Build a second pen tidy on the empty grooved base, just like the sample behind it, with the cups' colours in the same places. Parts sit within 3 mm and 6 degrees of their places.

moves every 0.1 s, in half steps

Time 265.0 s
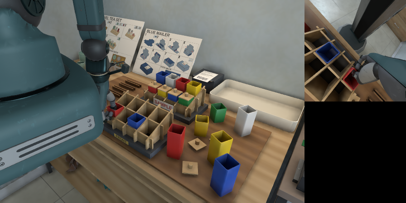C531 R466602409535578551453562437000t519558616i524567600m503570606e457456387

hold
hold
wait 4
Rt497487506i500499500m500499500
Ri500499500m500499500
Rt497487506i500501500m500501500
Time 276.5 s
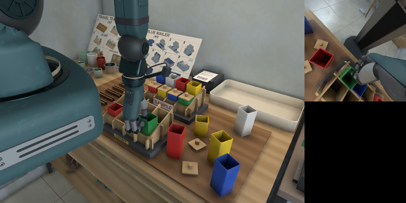C531 R494595384534583544451556433000t519554619i523564602m504565609e483448374

R499510498
R501522497
R500526500
R499526498
R499520498
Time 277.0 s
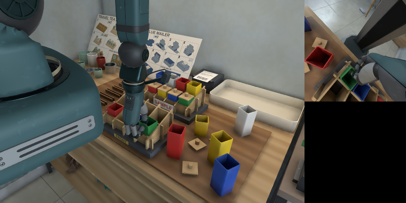C531 R494600384534583544451556433000t519554619i523564602m504565609e485453377

R502516499
hold
hold
hold
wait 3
Rt497487505i500499500m500499500
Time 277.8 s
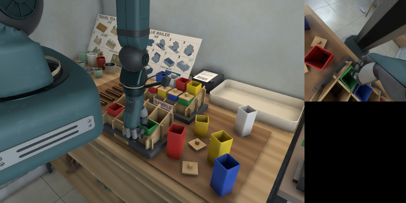C531 R494602384534583544451556433000t519553619i523564602m504565609e485455378

hold
Rt497486505i500501500m500501500
Rt498489503i500501500m500501500
Rt499495501
Rt500499500
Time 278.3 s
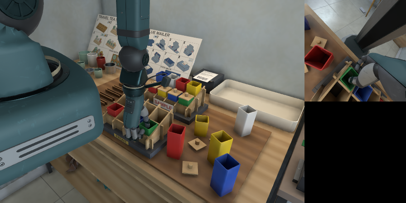C531 R494602384534583544451556433012t516538624i523564602m504565609e485455378

hold
Rt500501500
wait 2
R498494497
R498482497
R501460497
R509442503500506500500
R537432516502528499500
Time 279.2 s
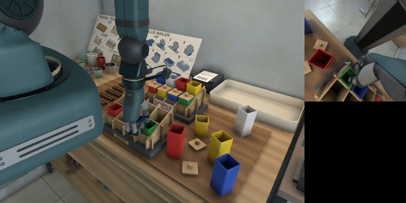C531 R494595383535583544450556434012t515538624i523564602m504565609e483447373

R566436528501550497500
R588448536501562497500
R595462539502568496500
R595476539502570496500
R595486539502570496500
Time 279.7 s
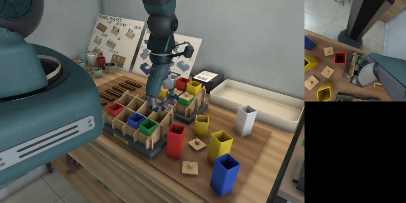C531 R517582391555581520425558470012t515538624i523564602m504565609e488442365

R595500539502568496500
R592514538502566496500
R578540532503558498500
R561560524503544498500
R535566513502524499500
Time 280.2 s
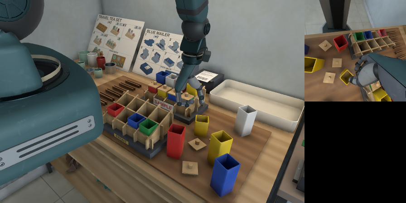C531 R539589398559580489421560514012t515538624i523564602m504565609e500455369

R510556505502508499500
R498532501
hold
R499502498
hold
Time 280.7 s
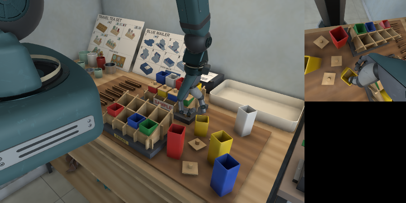C531 R540597399559580487422560517012t515538624i523564602m504565609e503461371

hold
hold
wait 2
R500516500
R498534501
R498542501
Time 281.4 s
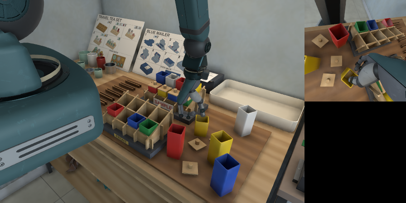C531 R540601399559580487422560517012t515538624i523564602m504565609e503464372

R500538500
R503530498
R508520497
R506512498
hold
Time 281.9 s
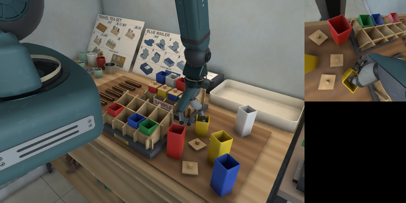C531 R541607399559580487422560517012t515538624i523564602m504565609e506470374

hold
hold
Rt502514495
hold
Rt502513494
Rt502510495
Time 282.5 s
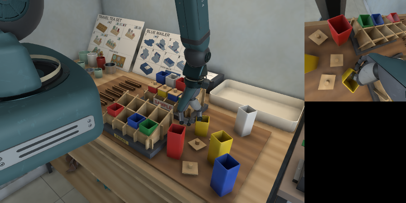C531 R541607399559580487422560517000t518552619i523564602m504565609e506470374

Rt502508496
Rt502510495
hold
Rt502510495
R500500500
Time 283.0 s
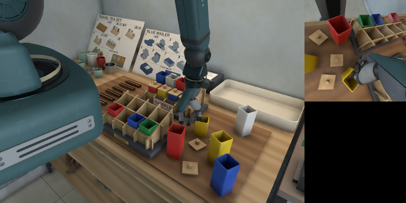C531 R541607399559580487422560517000t518554618i523565602m504566609e506470374

Rt502509495
Ri500498500m500498500
hold
R500498500
R500486500
R500470500
R500454500
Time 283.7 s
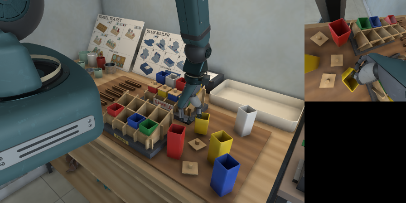C531 R541603398559580487422560517000t519554618i523565602m504566609e505467373

R500450500
R500466500
hold
R502498499
hold
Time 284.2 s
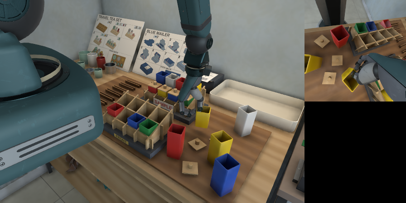C531 R541597398559580487422560517000t519554618i523565602m504566609e503462371

hold
hold
R494474502500496500500
R484446501500492500500
R456426498500478500500
R428422497498462501500
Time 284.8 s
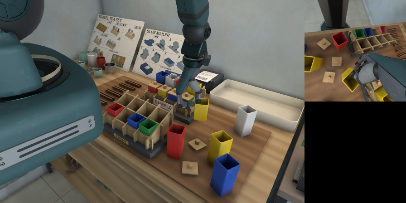C531 R538590399560580490421560514000t519554618i523565602m504566609e498453368

R402432497498448501500
R385448496498438501500
R372466495500432500500
R368480496500430500500
R368494496498428501500
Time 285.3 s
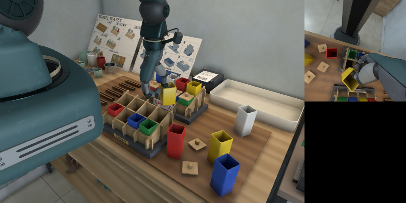C531 R506575399555580525427561468000t519554618i523565602m504566609e479437364

R370506494498430501500
R377522495498434501500
R391534495498440501500
R427544498500460500500
R463548498500480500500
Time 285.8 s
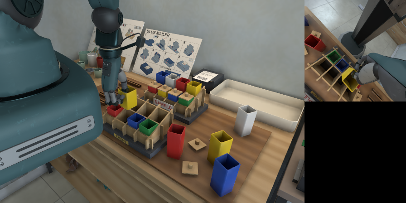C531 R477581399535580549454560435000t519554618i523565602m504566609e464437370

R487532499500492500500
hold
hold
R500500500
hold
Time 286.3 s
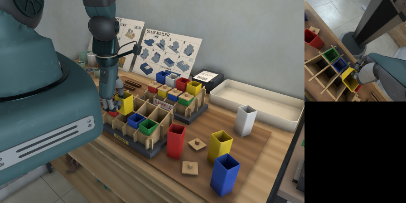C531 R475585399533580550456560433000t519554618i523565602m504566609e464440374

hold
hold
hold
R501506502498496501500
R499512503
R498516501498496501500
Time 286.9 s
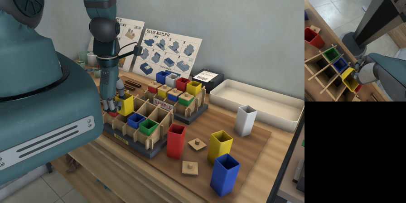C531 R475587400532581550457559432000t519554618i523565602m504566609e464442375

R499516498
R502520499
R502526499
R500530500
R500528500
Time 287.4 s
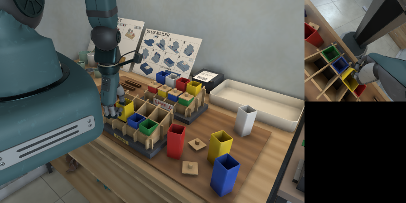C531 R475593400532581550458559431000t519554618i523565602m504566609e465447379

R500518500
hold
hold
hold
R499510498
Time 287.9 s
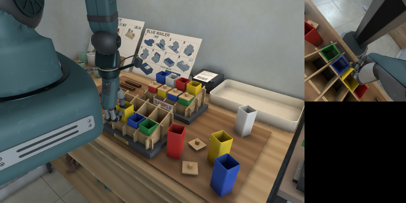C531 R475595400532581550458559431000t519554618i523565602m504566609e465449381

R499522498
R500528500
R502526499
R502520499
R500514500
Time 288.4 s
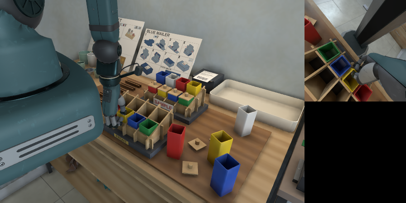C531 R475602399532581550458559431000t519554618i523565602m504566609e466454385

hold
R500502500
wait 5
Rt497487505i500499500m500499500
Ri500499500m500499500
Rt497486505i500501500m500501500
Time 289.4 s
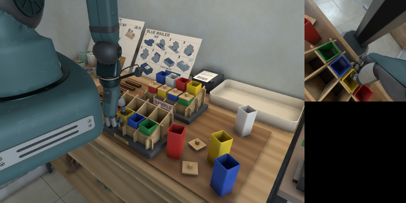C531 R475602399532581550458559431004t517546622i523564602m504565609e466455386

Rt497488503i500501500m500501500
Rt499494502
Rt500498501
Rt500501500
hold
Rt500501500
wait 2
R498492497
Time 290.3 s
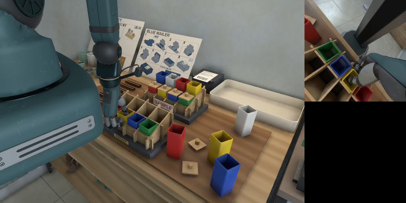C531 R475602399532581550458559431013t515537625i523565602m504566609e466455386

R499482496
R505462497500502500500
R518444498500504500500
R550434500500508500500
R584438500500514500500
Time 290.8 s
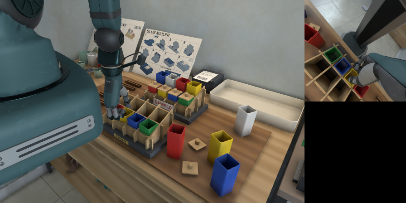C531 R480591399533581549456559433013t515538625i523565602m504566609e468445378

R608448501500520500500
R616460503500522500500
R621468502500522500500
R623474501502520499500
R625480502502522499500
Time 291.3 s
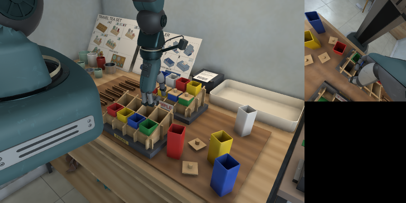C531 R510581399541581542444559442013t515538625i523565602m504566609e483440366

R625484502502522499500
R626486503500522500500
R625490502500522500500
R625494502502522499500
R625498502502522499500
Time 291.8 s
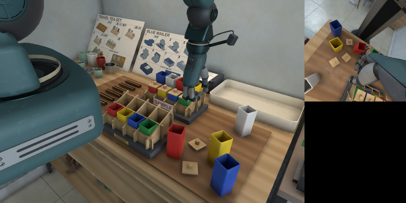C531 R543577398549581534434559454013t515538625i523565602m504566609e498446361

R625502502502522499500
R623508501502522499500
R615518501502520499500
R599530502502518499500
R562542500502512499500
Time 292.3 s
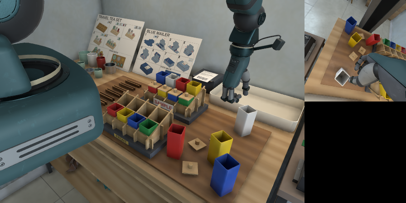C531 R572580398554581525427559466013t515538625i523565602m504566609e513461360

R526546500
R504530502
R498510501
R498500501502500499500
R499500498
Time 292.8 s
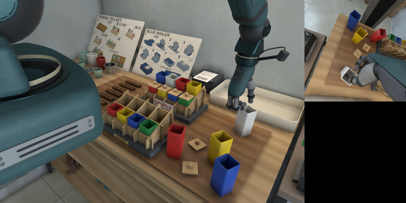C531 R578587398555580523426560469013t515538625i523565602m504566609e516467361

hold
R500500500
hold
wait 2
R500518500
R500534500
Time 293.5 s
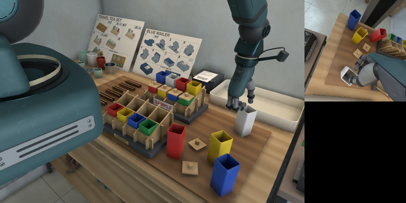C531 R578587398556580524427560469013t515538625i523565602m504566609e516468361

R498542501
R500538500
R503532501
R507522503
hold
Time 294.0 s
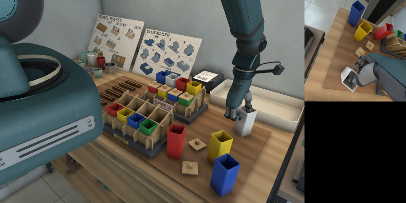C531 R578597398555580523426560469013t515538625i523565602m504566609e518475362

R503502501
hold
hold
Rt502510497
Rt502514495
